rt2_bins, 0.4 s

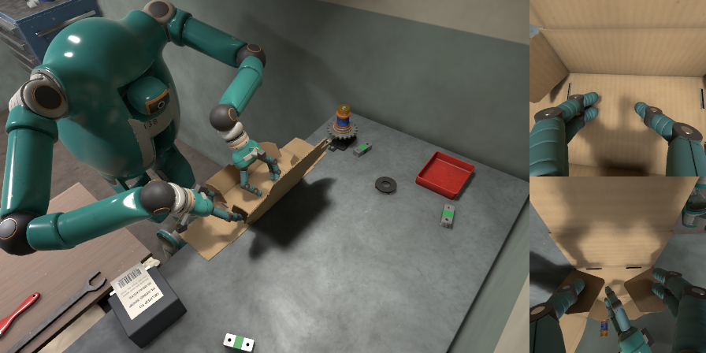R 464 -168 896, 14 60 -79, -97 23 0, 95, tips 0 -56 145, 12 55 147, -12 56 147. L 523 -34 872, 45 -3 -89, -26 -96 -10, 50, tips 0 32 144, 12 -35 147, -12 -35 146. Base. Camera 896 -593 1614, -38 57 -72, 88 46 -10

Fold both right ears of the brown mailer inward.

0 139 154 129 140 126 120 61 128 128 128 128 128 128 128 128 128 127 128 128 128 128 128 107 128 129 128 128 128 128 128 128 128 128 128 128
